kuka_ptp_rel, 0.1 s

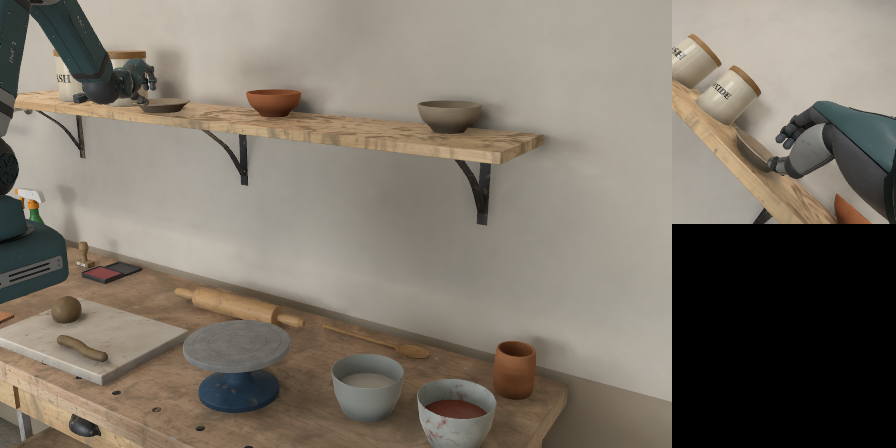R joints -24 18 118 -45 0, 644 273 1464, 72 32 -62, 57 25 79, 24, tips 15 27 125, 21 66 125, 4 67 125. Torso joints 937. Camera -507 -1027 1637, 80 53 -28, 55 -83 0

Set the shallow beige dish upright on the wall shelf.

PTP_REL {A1 -0.04, A2 1.36, A3 -0.88, A4 -0.50, A5 0.01}
GRIP(24.4)
